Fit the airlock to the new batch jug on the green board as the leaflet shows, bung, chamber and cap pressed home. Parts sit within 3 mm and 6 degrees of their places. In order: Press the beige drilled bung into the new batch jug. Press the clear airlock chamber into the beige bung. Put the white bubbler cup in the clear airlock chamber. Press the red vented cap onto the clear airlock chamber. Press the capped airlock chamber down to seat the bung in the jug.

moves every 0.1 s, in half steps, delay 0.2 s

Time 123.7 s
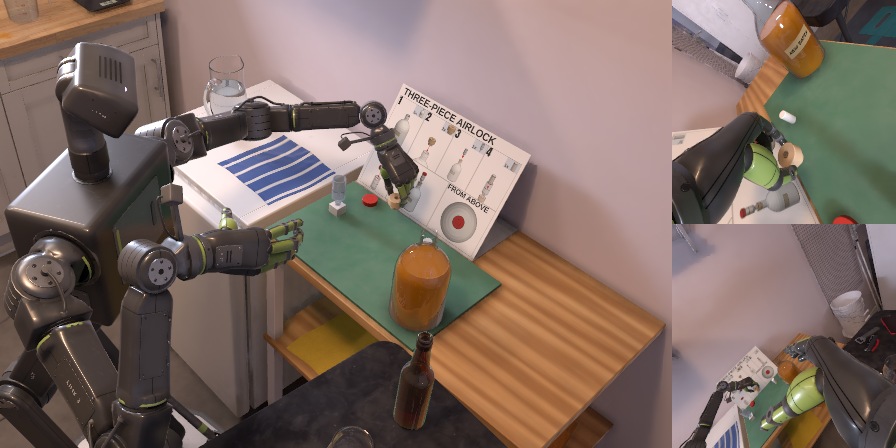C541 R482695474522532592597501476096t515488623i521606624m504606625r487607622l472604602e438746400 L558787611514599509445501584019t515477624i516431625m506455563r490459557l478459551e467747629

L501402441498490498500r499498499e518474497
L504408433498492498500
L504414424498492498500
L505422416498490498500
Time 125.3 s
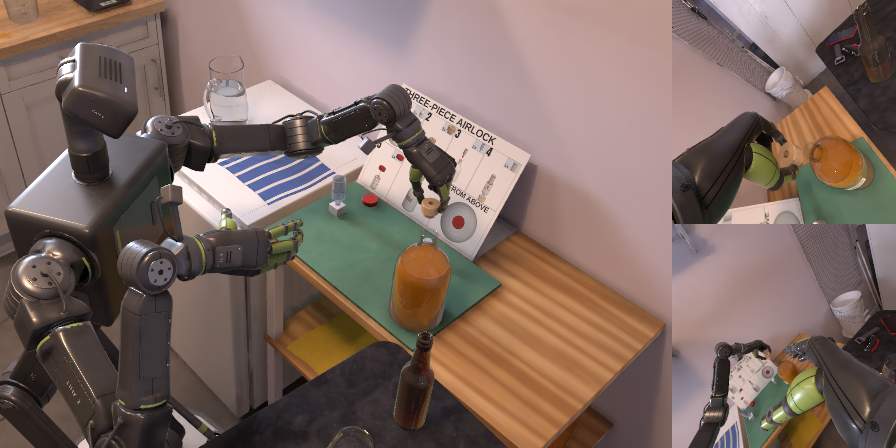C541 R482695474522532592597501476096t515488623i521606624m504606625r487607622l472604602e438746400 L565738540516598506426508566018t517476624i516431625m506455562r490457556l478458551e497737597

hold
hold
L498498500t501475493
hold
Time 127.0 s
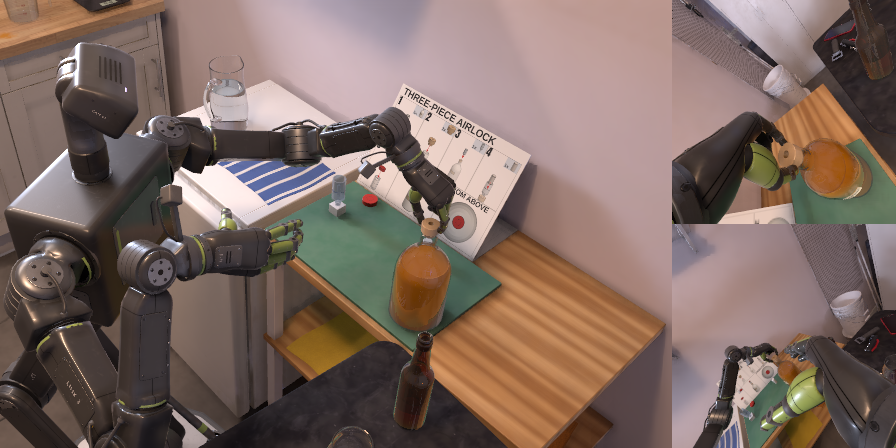C541 R482695474522532592597501476096t515488623i521606624m504606625r487607622l472604602e438746400 L566747538517598507425508566019t516477624i516431625m506455562r490457556l478458551e496742596

L498506500
L498514500
L498514500
L498512500
L498516500
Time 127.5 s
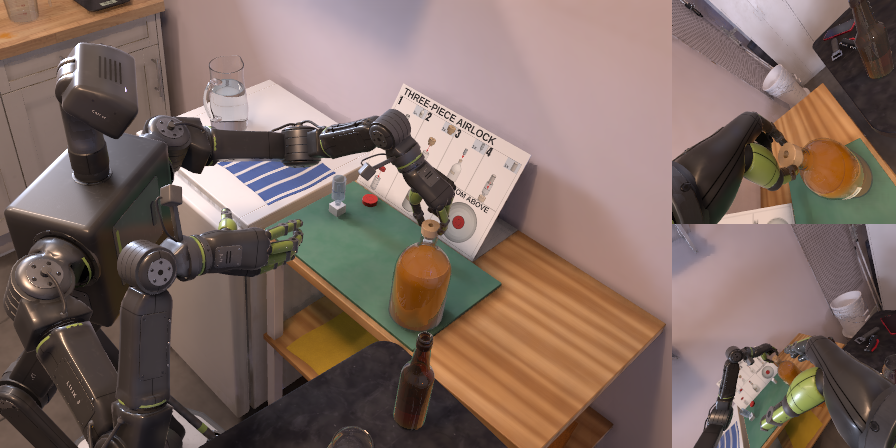C541 R482695474522532592597501476096t515488623i521606624m504606625r487607622l472604602e438746400 L566749537517598507426508566018t516477624i516431625m506455562r490457556l478458551e496743596

L500518502
L500518502
hold
hold
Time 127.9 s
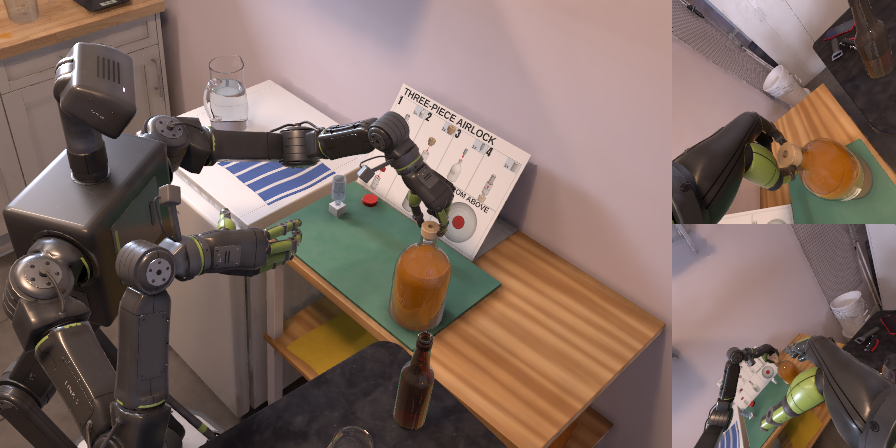C541 R482695473522532592597501476096t515488623i521606624m504606625r487607622l472604602e438746400 L566750537518598507426509566018t515476624i516431625m506455562r490457556l478458551e496744596

L500508502502500502500
L498502500
L498500500
hold
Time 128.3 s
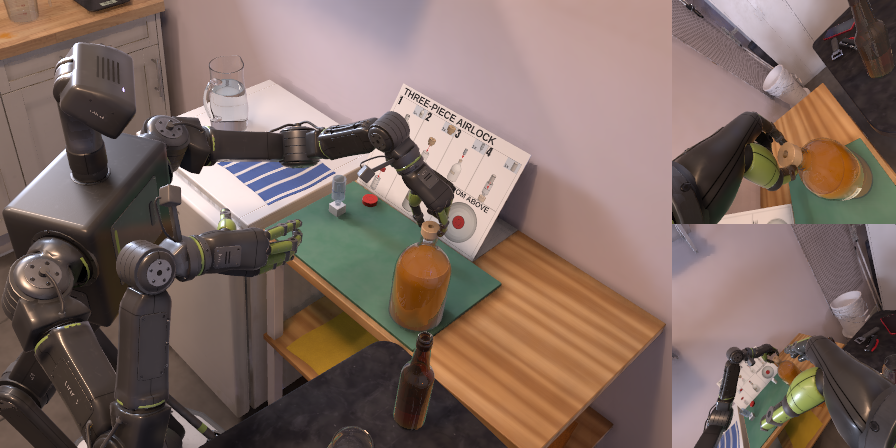C541 R482695474522532592597501476096t515488623i521606624m504606625r487607622l472604602e438746400 L566750537517598507426508566018t515476624i516431625m506455562r490457556l478458551e496744596

hold
L496500501t502478494i502521494
L496498501t502484496i501516496
Lt502488497i501511497
Lt502492498i501509498
L498496500t502494499i501507499
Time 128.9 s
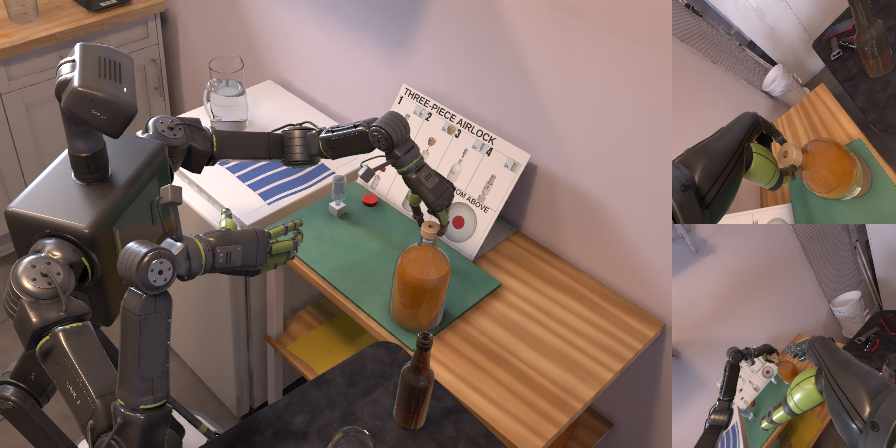C541 R482695474522532592597501476096t515488623i521606624m504606625r487607622l472604602e438746400 L566749537517598508426508566019t515477624i515430625m506455562r490457556l478458551e496743596

L498494500t501495499i500505499m500500502r500501501l500501501
L498492500t501496499i500504499m500500503r500501503l501501502
Lt500496499m500501504r500501504l501501503
L496492501t500497500i500503500m500501504r500501504l501501503
Li500502500m500501504l500501503
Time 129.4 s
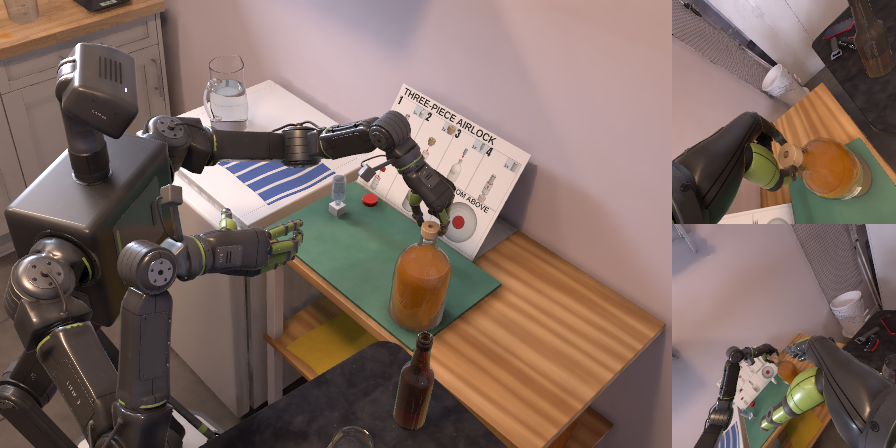C541 R482695474522532592597501476096t515488623i521606624m504606625r487607622l472604602e438746400 L566749537517598508426507566021t516478624i515430625m506456565r490458558l478459553e496743596

Lt500497500m500500503r500501502
Lt500498500m500500503r500501502l500501502
hold
Lm500500502r500500502
Ll501500501
hold
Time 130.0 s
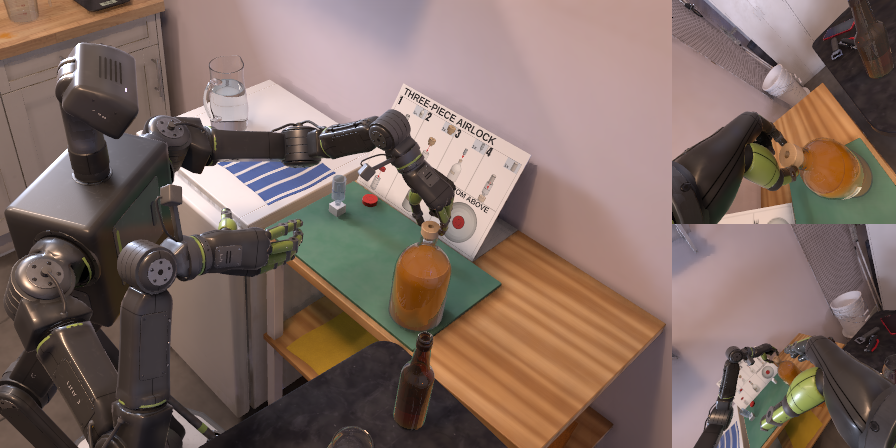C541 R482695474522532592597501476096t515488623i521606624m504606625r487607622l472604602e438746400 L566749537517598508425508566021t516478625i515429626m506457571r490459563l478461556e496743596

Lt500499500i500502500
L498498500i500501500l499500500
L498500500t500501500i500499500r500500499
Lt500503500i500497500l500500499
L498494500t500506500i500495500
L498476500t500515500i500485500m500500501r500500502l501500501
L495456505t500513500m500500502
L479452532502498500500i500491499m500500502
L461460565t499503499m500500502r500500502l500500502
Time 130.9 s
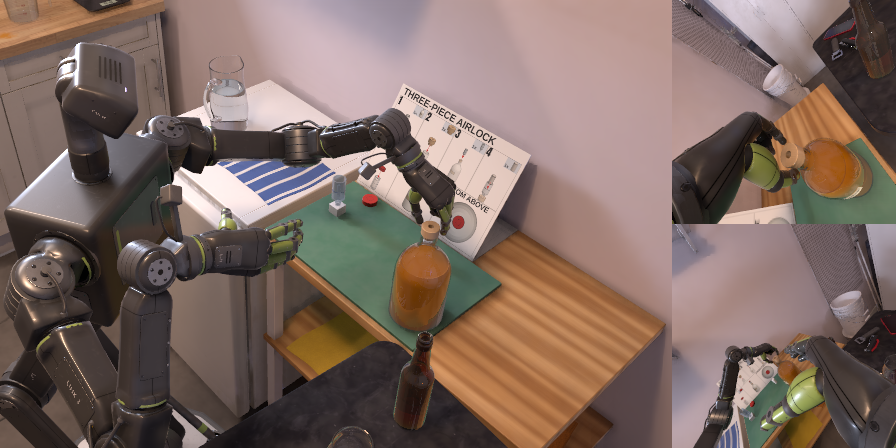C541 R482695474522532592597501476096t515488623i521606624m504606625r487607622l472604602e438746400 L566746538517598508425508566035t516488625i515418626m506457572r490459563l478461557e497741595

L451476591504498497500
L449494599506498499500
L447506601506498499500e439498586
L449512599504498499500l501500500e429492588
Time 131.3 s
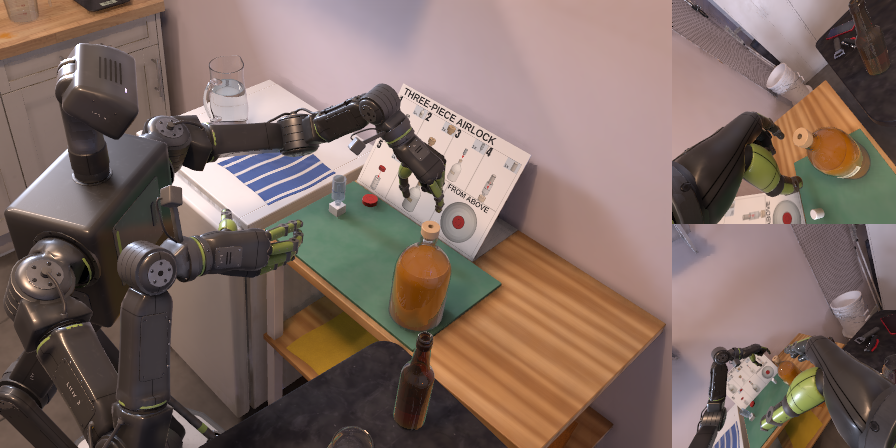C541 R482695474522532592597501476096t515488623i521606624m504606625r487607622l472604602e438746400 L558739552518598510425507565043t515493624i515413625m506457574r490459566l478461559e490739609

L448514597504498501500e420486585
L448516595504498501500
L451518589504498499500
L456518580504498499500
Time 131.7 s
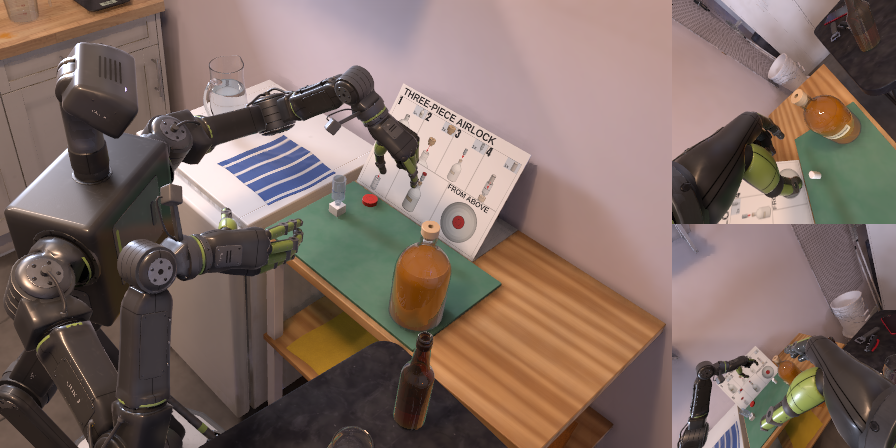C541 R482695474522532592597501476096t515488623i521606624m504606625r487607622l472604602e438746400 L548742574518597514424505564044t515494624i515413625m506457574r490459566l479461559e472736628

L458518571506498501500
L460518569e392368535
L458520571504498499500e401386515
L456526582
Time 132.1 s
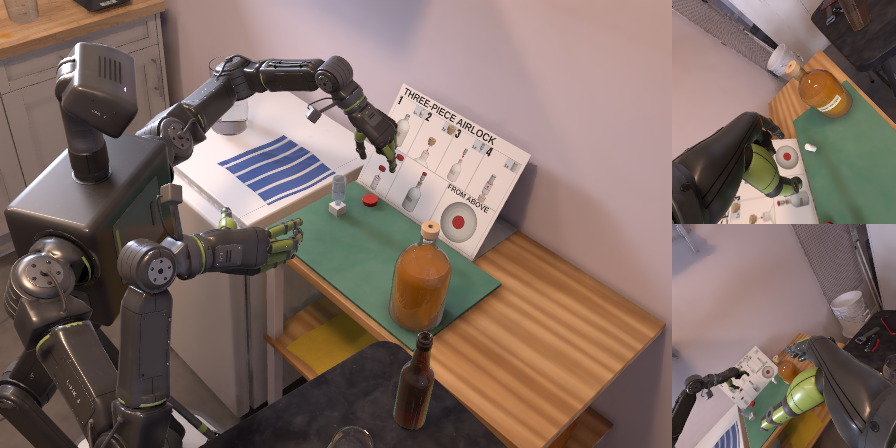C541 R482695474522532592597501476096t515488623i521606624m504606625r487607622l472604602e438746400 L539747591518597518423503564044t515494624i515413625m506457574r490459566l479461559e448714640

L453536588504498499500
L453544590506496499500
L455554586506496499500
L462568571504498499500
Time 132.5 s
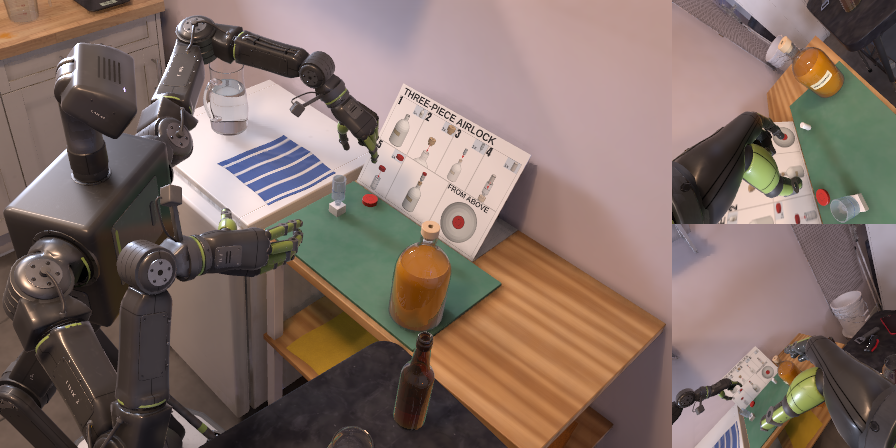C541 R482695474522532592597501476096t515488623i521606624m504606625r487607622l472604602e438746400 L529754610519596520422502562044t515494624i515413625m506457574r490459566l479461559e430700641

L470578553504498499500
L480570529
L490554512
L496530501502500500500
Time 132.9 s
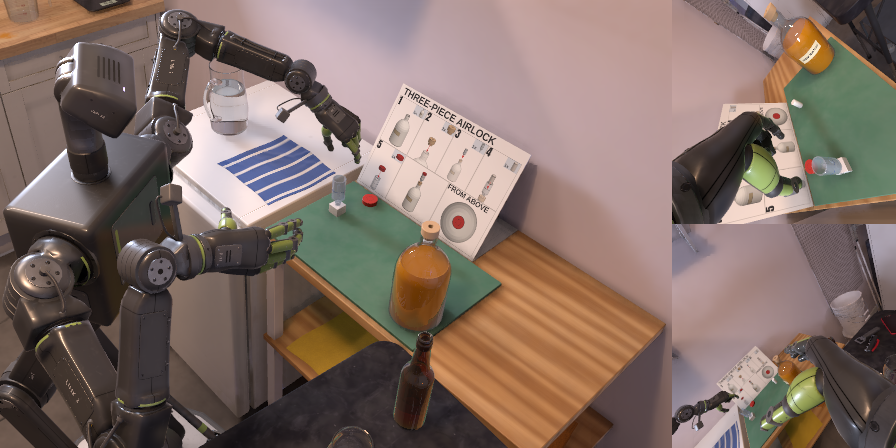C541 R482695474522532592597501476096t515488623i521606624m504606625r487607622l472604602e438746400 L522769624519595523421501561044t515494624i515413625m506457574r490459566l479461559e425700641

hold
L497498496
hold
hold
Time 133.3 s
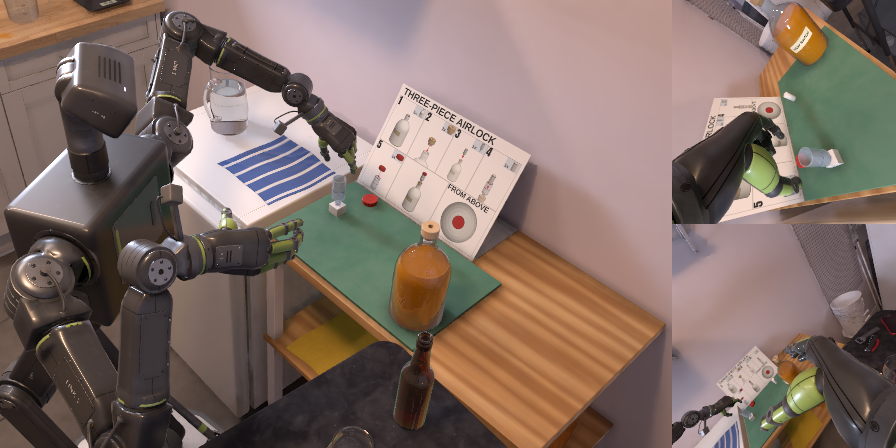C541 R482695474522532592597501476096t515488623i521606624m504606625r487607622l472604602e438746400 L522775625519595524421500561044t515494624i515413625m506457574r490459566l479461559e426701641

L500510500t500494500i500506500
L502524500
L502534498i500506500
L500536498t500496500i500505500
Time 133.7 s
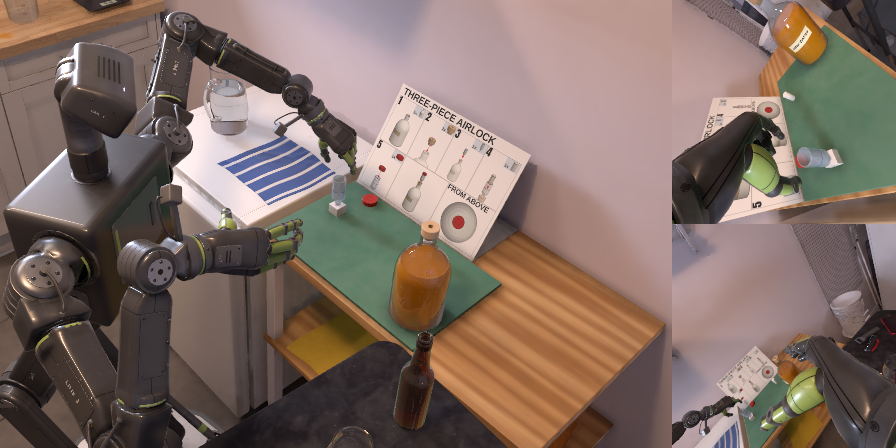C541 R482695474522532592597501476096t515488623i521606624m504606625r487607622l472604602e438746400 L522778625519595524421500561038t515490624i515418625m506457574r490459566l479461559e427702641

L500534498t500496500
L498530498
L498526498t501494500i501506500
L498522498t500499500i500500501
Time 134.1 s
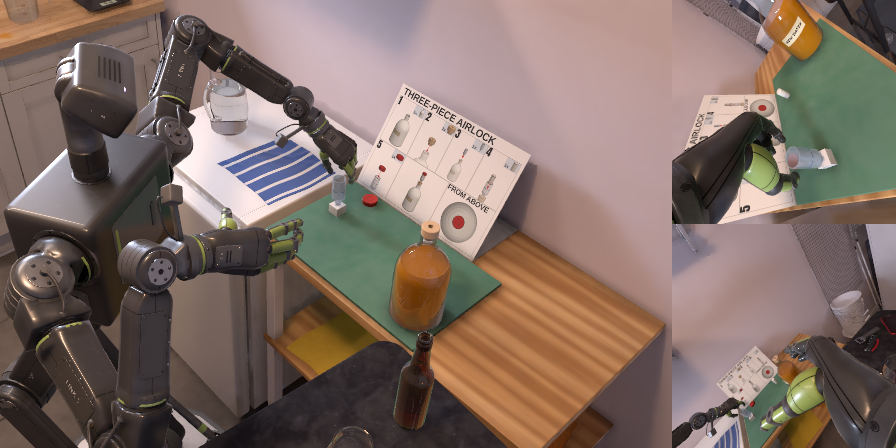C541 R482695474522532592597501476096t515488623i521606624m504606625r487607622l472604602e438746400 L522786625519595524421500561031t514485624i515422625m506457574r490459566l479461559e430703642

L498512498t501495500i501506500m500500499r500500499
Lt500501500i500497500m500500501r500501500
hold
Lm500500501
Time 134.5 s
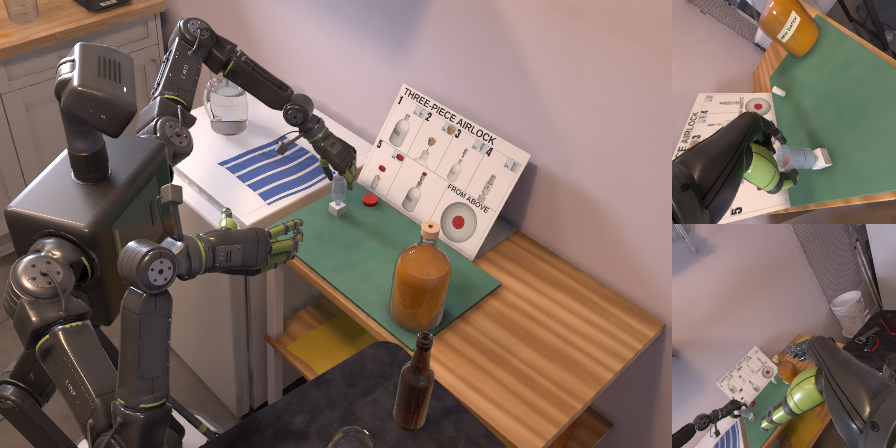C541 R482695474522532592597501476096t515488623i521606624m504606625r487607622l472604602e438746400 L523789625519595524421500561025t515481624i516426625m506457574r490459565l479461559e432704642

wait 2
L498498500t500495500i499505500
hold
L498498498i500505500
Lt500496500i500505500
